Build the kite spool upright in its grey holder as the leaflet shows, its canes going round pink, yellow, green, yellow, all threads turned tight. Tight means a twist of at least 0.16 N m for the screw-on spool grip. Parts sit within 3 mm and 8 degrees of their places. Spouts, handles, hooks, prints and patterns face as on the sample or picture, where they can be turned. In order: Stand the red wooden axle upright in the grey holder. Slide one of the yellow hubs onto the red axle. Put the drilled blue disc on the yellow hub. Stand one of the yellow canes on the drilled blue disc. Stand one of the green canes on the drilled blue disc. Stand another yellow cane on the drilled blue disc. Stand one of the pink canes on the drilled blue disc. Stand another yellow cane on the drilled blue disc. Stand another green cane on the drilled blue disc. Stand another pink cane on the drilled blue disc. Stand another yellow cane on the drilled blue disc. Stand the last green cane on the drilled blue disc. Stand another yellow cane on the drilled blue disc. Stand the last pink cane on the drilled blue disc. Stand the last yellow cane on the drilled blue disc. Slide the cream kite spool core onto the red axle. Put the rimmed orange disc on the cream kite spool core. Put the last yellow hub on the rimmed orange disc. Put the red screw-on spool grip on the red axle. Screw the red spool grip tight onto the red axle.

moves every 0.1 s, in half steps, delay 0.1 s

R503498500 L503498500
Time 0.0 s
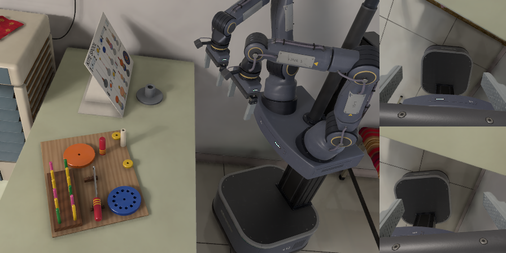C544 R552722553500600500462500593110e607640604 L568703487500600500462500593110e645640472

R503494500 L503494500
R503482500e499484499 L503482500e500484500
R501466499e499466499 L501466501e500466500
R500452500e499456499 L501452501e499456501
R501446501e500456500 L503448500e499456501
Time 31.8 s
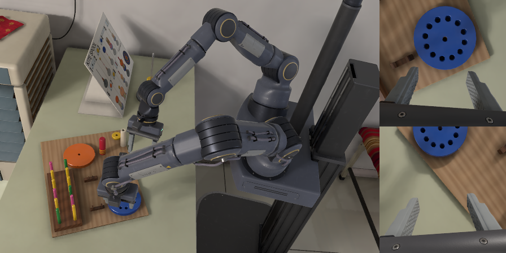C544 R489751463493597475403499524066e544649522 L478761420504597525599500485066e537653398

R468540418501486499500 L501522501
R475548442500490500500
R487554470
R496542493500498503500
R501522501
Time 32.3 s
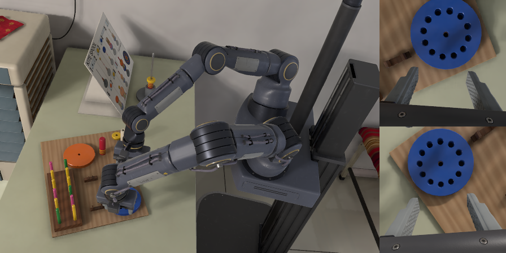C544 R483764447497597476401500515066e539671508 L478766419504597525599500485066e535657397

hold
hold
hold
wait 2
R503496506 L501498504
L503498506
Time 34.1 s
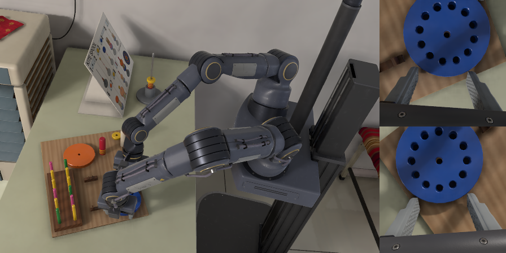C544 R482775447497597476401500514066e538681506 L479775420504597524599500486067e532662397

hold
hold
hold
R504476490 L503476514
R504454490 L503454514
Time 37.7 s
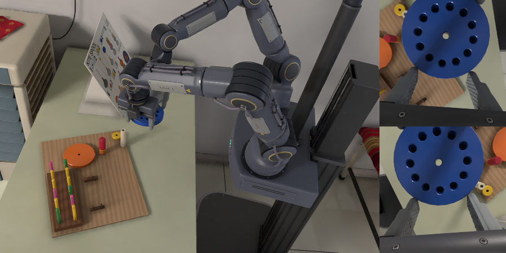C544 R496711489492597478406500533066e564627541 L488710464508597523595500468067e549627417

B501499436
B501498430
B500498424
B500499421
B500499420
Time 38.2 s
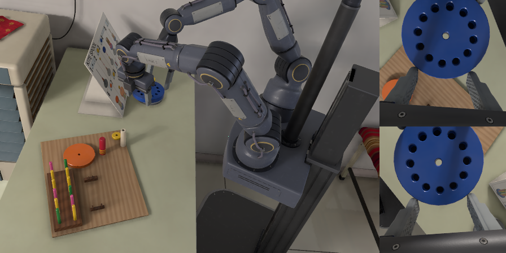C544 R499711518488597480416500554066e577627553 L485710496513597520585500447067e534627435

B501499421
B501498427
B501498433
B501499440
B500499451
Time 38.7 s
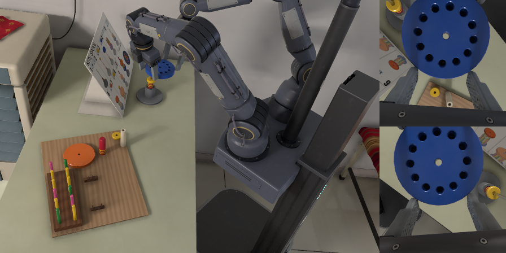C544 R511711550483597484434500575066e595627562 L491710532518597516567500426067e522627461

B500499463
B500499474
B500500488
hold
hold
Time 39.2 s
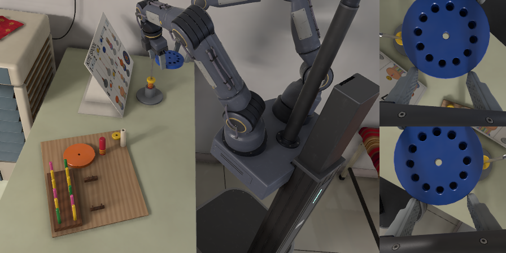C544 R519711564481597487444500583066e604627565 L497710548520597513557500418067e519627473

B500500500
hold
R493496496 L510498510
R482500510 L499500524
R469504526 L486506543
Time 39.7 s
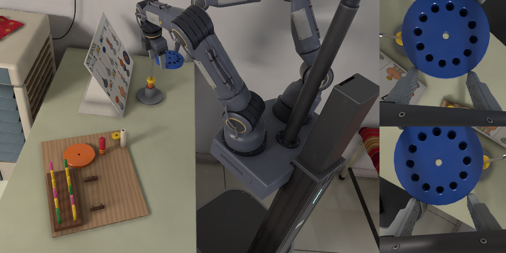C544 R519711563481597487444500583066e604627565 L497710548520597514557500418067e519628474

R461508540499500501500 L477510555
R457508544 L474510558
R458508543 L474510558
R458508543 L474510558504502496500
R457508544 L472510560
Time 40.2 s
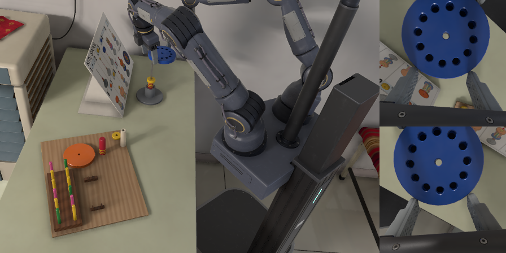C544 R510713575482597487443500582066e596635569 L488713559520597513557500418067e511635484

R458508543500500503500 L475510557
R468512530 L484514545504500499500
R479516519 L495518531
R489516503 L504518518
R494514494 L510514510
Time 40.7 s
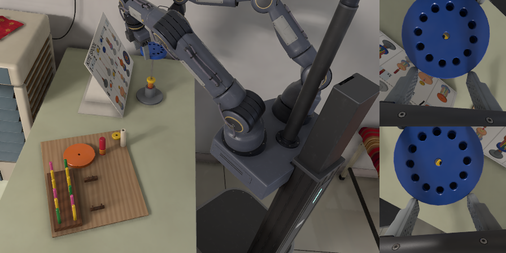C544 R502718586482598488444500583066e587646573 L480718570520597515557500418067e506644495

L513508507
R497500492
hold
hold
R497518492 L513520507
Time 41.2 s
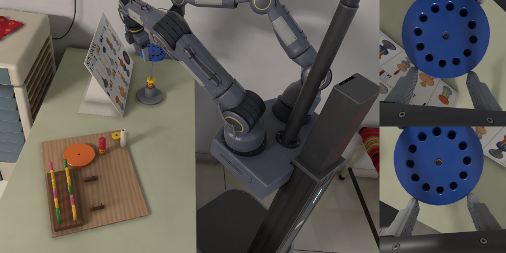C544 R502720586482598488444499583066e587646573 L480720571520597515557501418067e506645495

R497540492 L513540507
R497554492 L513556507
R497556492 L513556507
R497558492 L513560507
R497556492 L513558507
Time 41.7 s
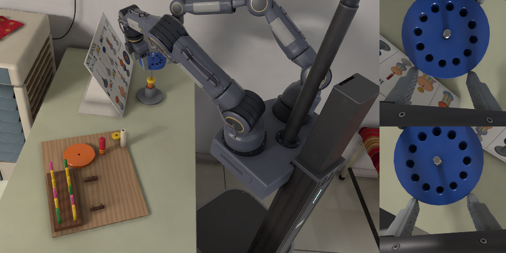C544 R502732586482598488444500583066e586649574 L480732571520597515557500418067e503648496

R497558492 L513558507
R497556492 L513556507
R497556492 L513556507
R497546492 L511548508
R497534492 L513536507
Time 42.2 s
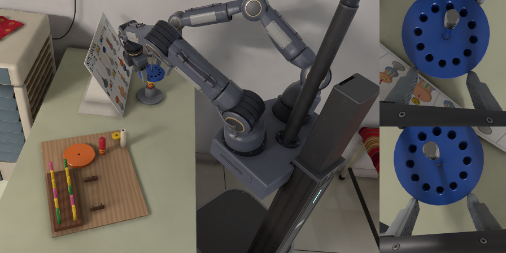C544 R502747586482598488444500583066e582655576 L480747571520597515557500418067e500655499

R497522492 L513524507
R497510492 L513512507
L511502508503500497500
hold
hold
R501498496497498503505
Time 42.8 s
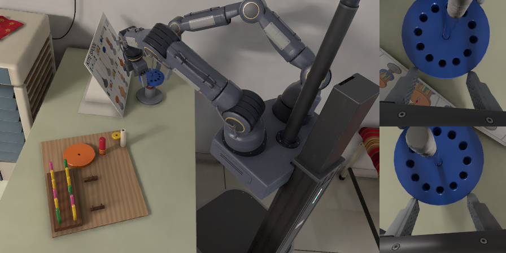C544 R502752586482598488444500583066e581658577 L480752571521597515557500418067e499658500

R510496501
R520482508494502503500 L511498506
R528466514490506502470 L509498506501500499504
R528468514480512503500 L504498501
R523484505472518503500 L500498497
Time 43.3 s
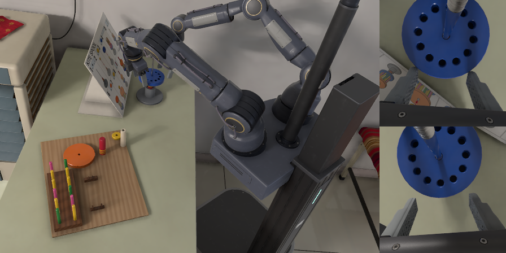C544 R505748588480597485445502584071e585655580 L481751571521597515557500418067e499658500

R516498501466522503500 L494498494
R511504497463522503500 L487494487500500500460
R510504496465522505500 L480476478500498500460
R511504497466522503500 L473460465500494500460
R511502497466522503500 L468464438499486501500
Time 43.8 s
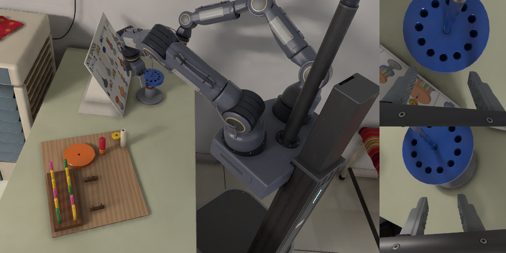C544 R509748589472588462461526588040e592659591 L478750569522596515557500418071e498658498

R510504498466522503500 L464482409494478503500
R508502500468522505500 L463494394493474502464
R508502500468522505500 L462498390493472502500
R508502500466522503500 L462500390494472503500
R508502500465522505500 L462500387493470504500
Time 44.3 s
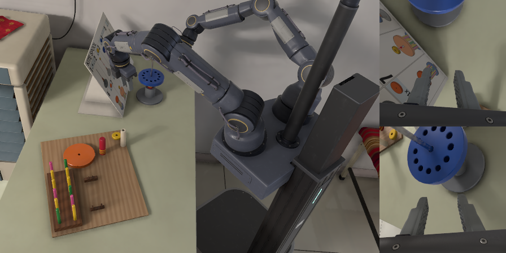C544 R511749588460573445477550583040e599665601 L468745547517597515572498430031e499649483

R508502500465522505500 L465500390492472503500
R510502501466524503500 L465500390492472503500
R510502501466522503500 L463500389493472502500
R509500503468522505500 L465500390493472502500
R510502504466522506500 L462500387493470504500
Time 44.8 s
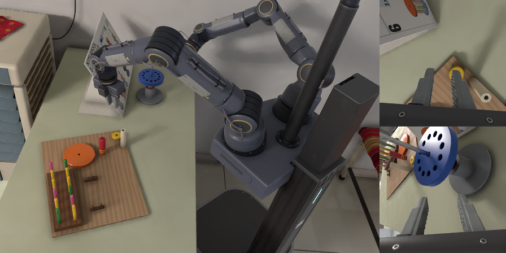C544 R512749589446553434491574567040e607674609 L458746518511599513587496451024e502644470

R509500503466522506500e529538522 L463498392493470504500
R510500504465522505500e527542521 L463500389492470503500
R510502504466522503500 L462500387492472503500
R509502506466522503500 L463500389493472504500
R509500506466522503500 L463498392494472503500
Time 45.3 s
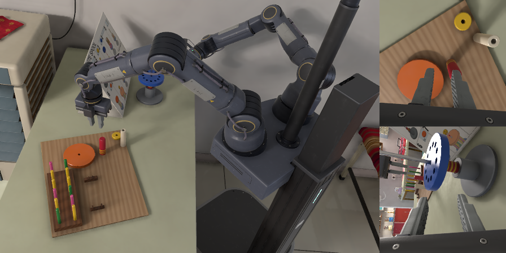C544 R514750590431529434499591542040e616684615 L447746489506599508597496476024e504643460

R507500507466522503500 L463500389493470502500
R506502506468522505500 L465500390492472503500
R501502501468522505500 L466500392493472504500
R494502497468522505500 L466500392493472504500
R476500488475516503500 L471500410494476503500
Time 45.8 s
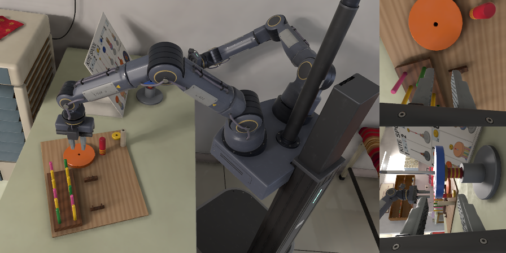C544 R515751591418508444501599513040e625697619 L437747460502600503600498502024e503646453

R466500481484510502500 L478498431496482501500
R473500485492506500500 L487498459496490501500
L497498486
hold
hold
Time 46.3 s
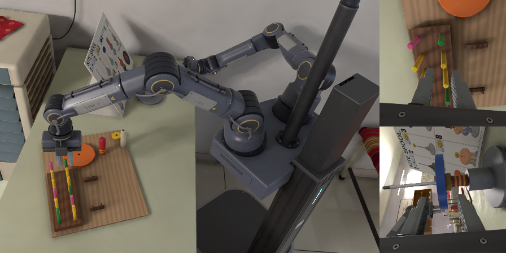C544 R509751588413500451501600499040e624705618 L432747445500600500599500516024e501651450

R486496489 L504514504
R470496482501500501500 L506530506
R476498485 L504538504
R491498494 L503534500
R487496490 L504532501
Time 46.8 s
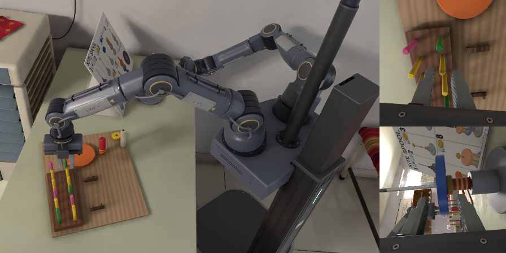C544 R505751586413500451500600500040e620706617 L432752446500600500599500516024e500653450

R476496485 L503528500
R477498486501498501500 L503518500
R493498496
L503498500501500501500
R506498500500500500460 L503496500501500501476
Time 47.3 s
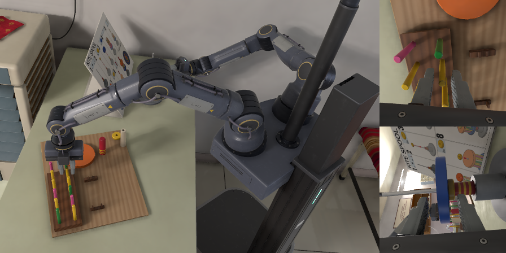C544 R500751584413500450500600501040e616706615 L432759446500600500599500516024e498656450

hold
hold
hold
hold
L503498500
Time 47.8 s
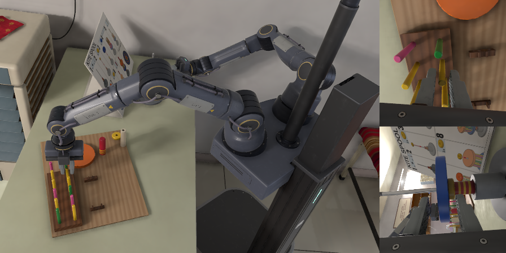C544 R501751584413500450500600501029e616706616 L432758446500600500599500516011e498656450

hold
hold
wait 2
L503472500
L503446503
L509428520500506500500
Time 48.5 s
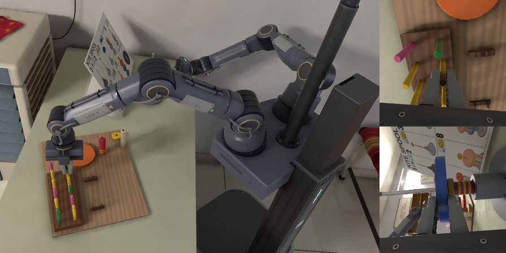C544 R501751584413500450500600501014e616706616 L432755446499600500599500516008e500653450

L517428542500512500500
L526442573500518500500
L534460597500524500500
L537474611500528500500
L537476608501528499500
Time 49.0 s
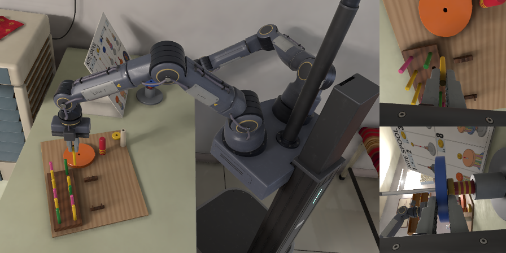C544 R501751584413500450500600501014e616706616 L437742460499600500600501503008e505643455

L538476610501528499500
L538478607500528500500
L538476613500530500500e507486530
L538476613500528500500e503492528
L537478608500528500500
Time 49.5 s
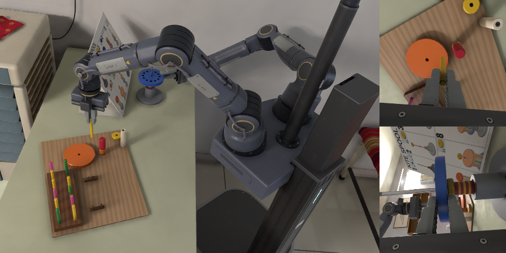C544 R501751584413500450500600501014e616706616 L446736489500600500597500477008e509637463

L540478611500528500500
L540478611501528499500
L540476611501528499500
L538476610500528500500
L538476610501530501500
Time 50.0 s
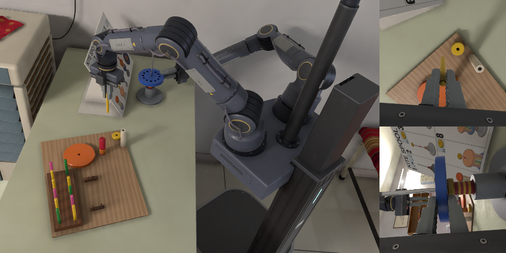C544 R501751584413500450500600501014e616706616 L455731517501600500589500454008e509636472

L538478610501530501500
L538478610500528500500
L538478610500528500500
L538478610500528500500
L537478608501528501500
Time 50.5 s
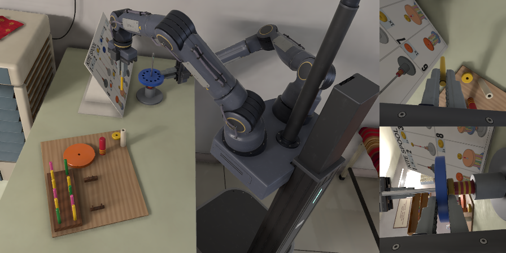C544 R501751584413500450500600501014e616706616 L465725546501600500574500432008e508639486

L538478607501528501500
L540478608503528500500
L541484601500524500500
L548498583500518500500
L556512566501512501500
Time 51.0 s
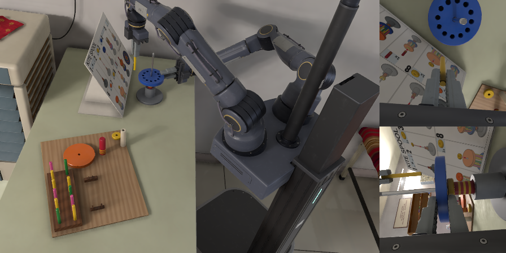C544 R501751584413500450500600501014e616706616 L475720575501600500555500416008e509646505

R501498499 L556522546
L548524531
L530516515
hold
hold
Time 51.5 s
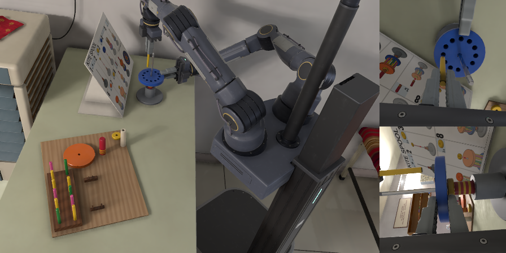C544 R501751584413500450500600501014e616706616 L487725586500600501550501414008e513648514

hold
hold
L500512497499500499500
L500526497
L500530497
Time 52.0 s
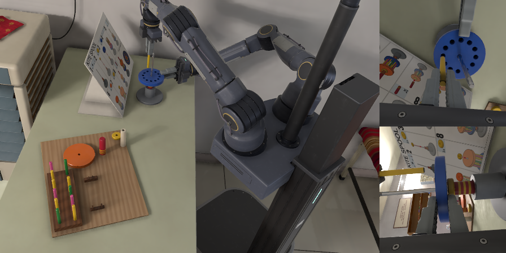C544 R501751584413500450500600501014e616706616 L487727586501600500550500414008e512649514

L500524497
L501518496
L501516499
L501516499
L501518499
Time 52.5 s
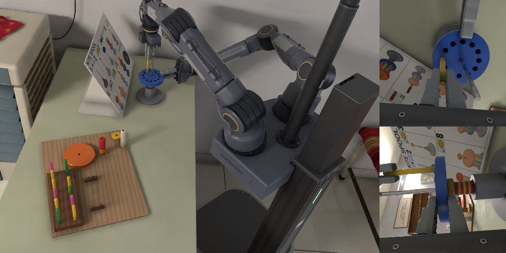C544 R501751584413500450500600500014e616706616 L486732586501600500550500414008e511651515

L503514497
hold
hold
L501498499
hold
hold
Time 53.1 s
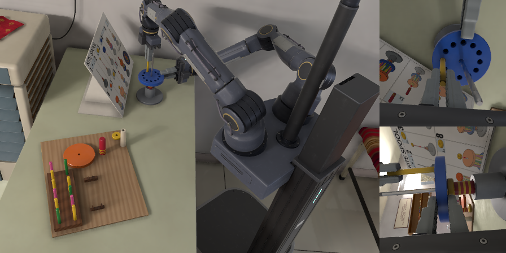C544 R501751584413500450500600500014e616706615 L486734586501600500550500414008e511652515

hold
L501500499500500500516
hold
hold
hold
L501496499
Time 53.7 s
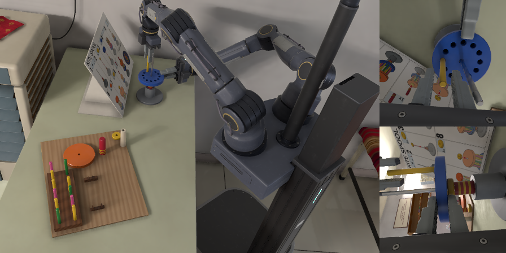C544 R501751584413500450500600501014e616706616 L486734586501600500550499414024e511652515

L503480497
L503454497
L503426500
L501404499
L498418473500494500500
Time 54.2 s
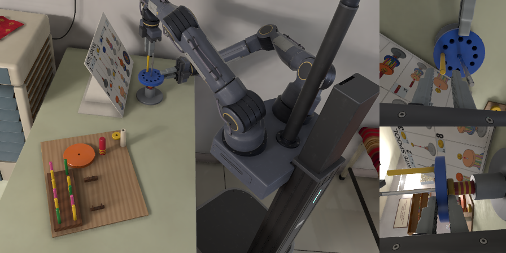C544 R501751584413500450500600501014e616706616 L486723586501600500550500414024e513649514

L492442439500484500500
L486480408500476500500
L482508393500474500500
L482526387499472499500
L483530386499470499500
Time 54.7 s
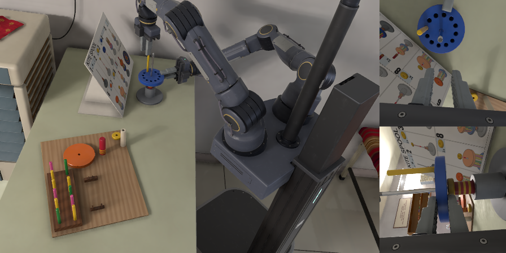C544 R501751584413500450500600501014e616706616 L483715567500600500564500423024e514638499

L483530388500470500500
L482528390499472501500
L475528389499472501500
L470528390500472500500
L466528394500472500500
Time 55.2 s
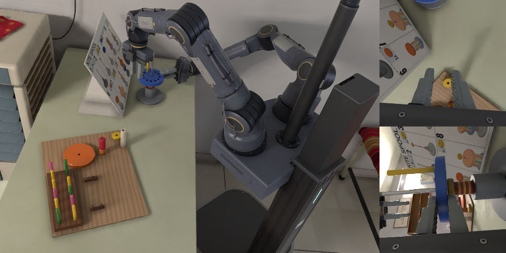C544 R501751584413500450500600501014e616706616 L477724538500600500582500443024e516630481

L463528394499474499500
L458526394499474499500
L453526396500472500500
L451526399499474501500
L449526397499474501500
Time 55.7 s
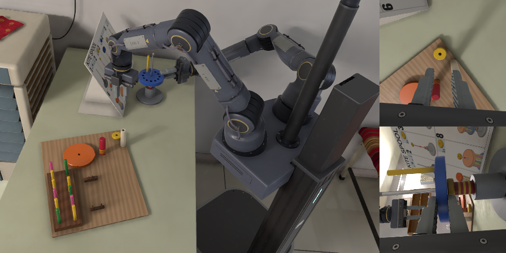C544 R501751584413500450500600501014e616706615 L466731511501600500594499465024e517629470

L446526400499474501500
L444526403500474500500
L441526403500476500500
L441524406499476501500
L441522406499476501500
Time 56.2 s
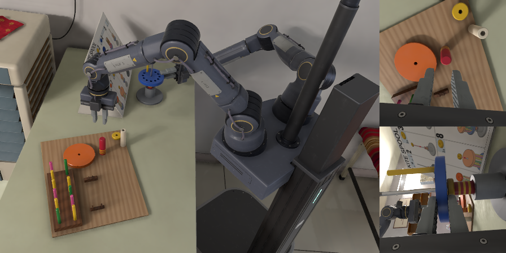C544 R501751584413500450500600501014e616706615 L450738485501600500599499487024e512634464

L439522407500476500500
L437524405500476500500
L438524409499476501500
L445520419500478503500
L457516433500482503500
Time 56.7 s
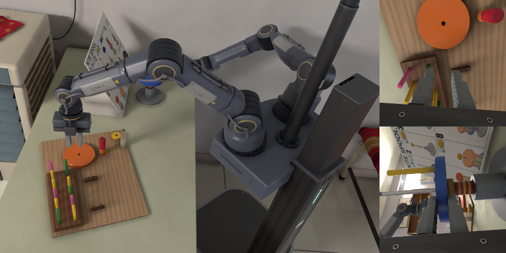C544 R501751584413500450500600501014e616706615 L434745461501600500600499509024e502646458

L475508459499490501500
L491502483499496501500
hold
hold
L501514501
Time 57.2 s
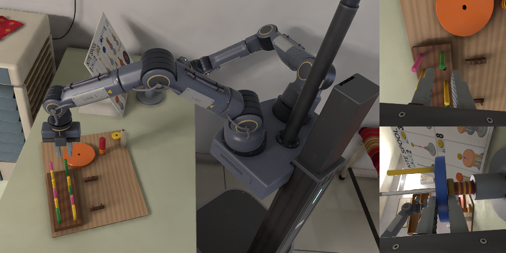C544 R501751584413500450500600501014e616706616 L429747454500600500599500515024e499652455

L500530503
L501538501
L501532501501500501500
L504532501
L503528500
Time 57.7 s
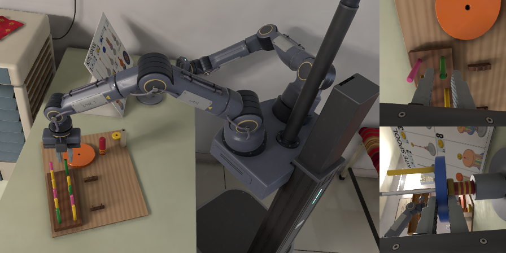C544 R501751584413500450500600501014e616706615 L429755455500600500599500515024e497656455

L503518500
hold
hold
L503496500500500500476
hold
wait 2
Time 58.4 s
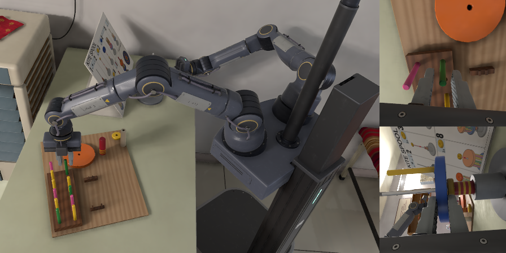C544 R501751584413500450500600501014e616706615 L429758455500600500599500515024e496658455

hold
hold
hold
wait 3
L503472500
L503446503
